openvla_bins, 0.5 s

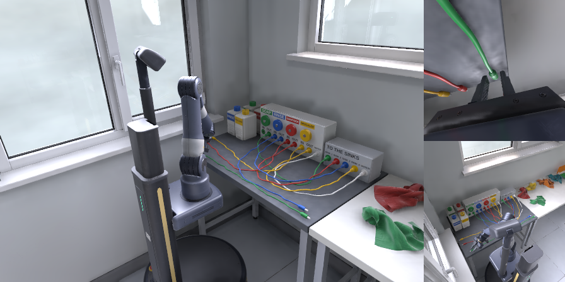R -95 36 1810, -34 45 82, -82 29 -50, 28. Base. Camera 812, -6 -90 -42

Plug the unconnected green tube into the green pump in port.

128 132 131 128 128 128 65 128 128 128
